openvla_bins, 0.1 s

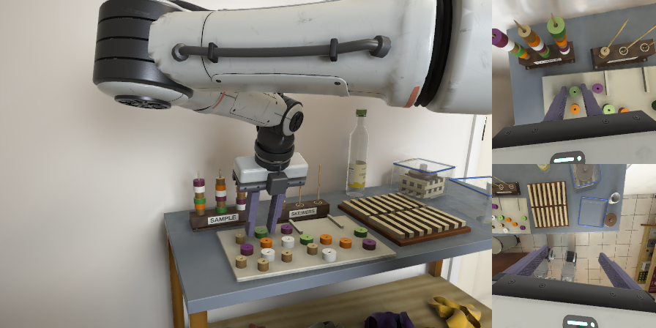R 521 -131 639, 1 96 26, 99 -4 13, 128. L 30 130 725, -10 82 56, 95 -9 30, 36. Base. Camera 343, -1 -96 -26

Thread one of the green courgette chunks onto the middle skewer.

128 128 128 128 128 128 255 128 128 128 128 128 128 40 128 128 128
